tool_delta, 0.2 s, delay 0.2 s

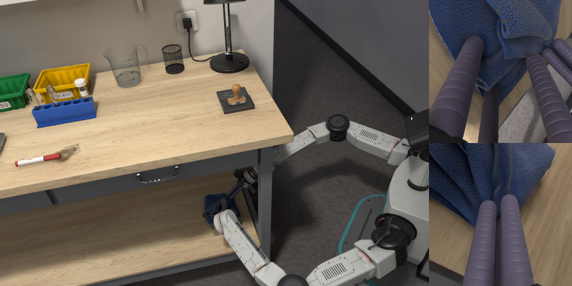R -38 1325 1191, -74 66 -17, -64 -75 -15, 8. L -65 1329 1077, -5 68 73, -5 -73 68, 52. Camera 1605, -5 64 77, 100 9 0

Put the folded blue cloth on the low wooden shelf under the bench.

R500491498500500500496 L494502502500499499507
